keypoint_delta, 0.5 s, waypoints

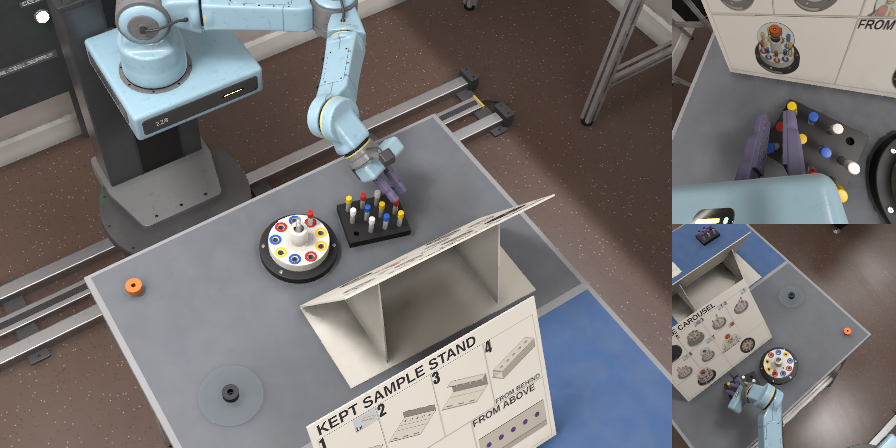R 154 1357 1013, 64 60 -49, -61 0 -80, 16. Camera 1445, 2 82 57, 100 -3 0

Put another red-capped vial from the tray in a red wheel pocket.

R503526503499500501499500501
